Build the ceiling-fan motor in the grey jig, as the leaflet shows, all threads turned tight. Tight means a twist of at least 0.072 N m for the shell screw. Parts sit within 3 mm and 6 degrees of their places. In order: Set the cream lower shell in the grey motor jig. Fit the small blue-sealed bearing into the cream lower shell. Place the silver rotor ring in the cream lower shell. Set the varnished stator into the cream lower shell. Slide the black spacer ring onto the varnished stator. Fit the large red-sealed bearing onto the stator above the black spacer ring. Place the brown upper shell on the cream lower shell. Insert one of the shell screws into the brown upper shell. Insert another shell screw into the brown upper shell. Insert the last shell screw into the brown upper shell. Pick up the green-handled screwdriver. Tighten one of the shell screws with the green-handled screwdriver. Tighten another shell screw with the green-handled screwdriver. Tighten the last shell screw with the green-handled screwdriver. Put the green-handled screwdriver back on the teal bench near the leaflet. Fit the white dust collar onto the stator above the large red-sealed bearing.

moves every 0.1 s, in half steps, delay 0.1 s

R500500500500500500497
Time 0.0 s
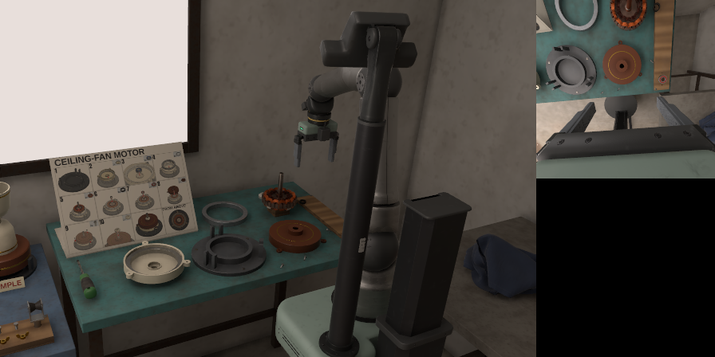C524 R541662647500600500589500546110e563576564

R494496492
R485488481500498500490
R459500472
R428526467500496500489
R407544465500494500500
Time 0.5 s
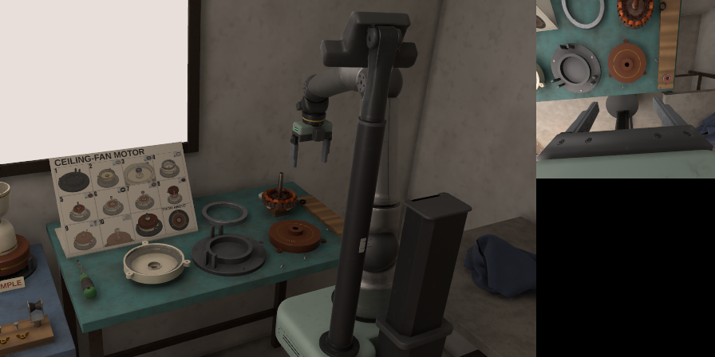C524 R535662643500600500588500547086e562575561

R399548460500492500489
R398548459500492500500
R398550459500494500489
R398550459500494500500
R398550459498492501489
